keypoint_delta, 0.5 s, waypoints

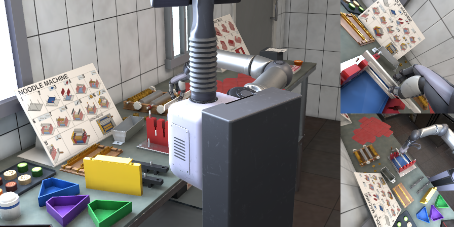R 10 554 1637, -1 100 0, -86 -1 51, 5, tips 12 31 105, 21 48 105, 6 49 105, -8 37 46. Base. Camera 714, -1 35 94, 100 3 0

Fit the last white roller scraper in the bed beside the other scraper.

R497549497496500510505499506t503516494i498492497m499494498r500500500 B500500500
